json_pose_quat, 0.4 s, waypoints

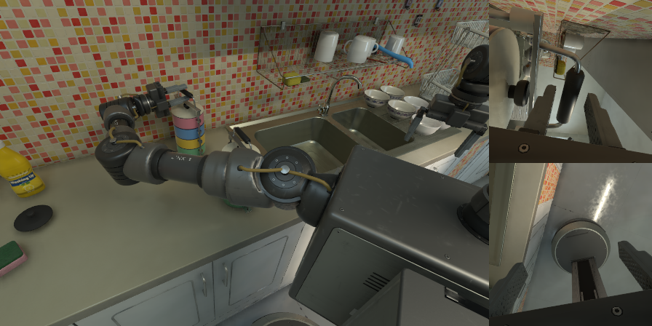R 457 -7 322, 0 0 -100, 0 -100 0, 110. L 357 768 272, 88 -46 10, -10 3 99, 36. Base. Camera -256 186 678, 67 34 -66, 51 -86 7
{"right": {"position": [0.457, -0.007, 0.322], "rotation": [0.000, -1.000, 0.000, 0.000], "gripper": 0.110}, "left": {"position": [0.357, 0.768, 0.272], "rotation": [0.631, 0.577, 0.341, 0.391], "gripper": 0.036}, "base": [0.000, 0.000, 0.000]}

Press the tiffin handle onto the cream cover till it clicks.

{"left": {"position": [0.317, 0.778, 0.273], "rotation": [0.629, 0.582, 0.341, 0.386]}}
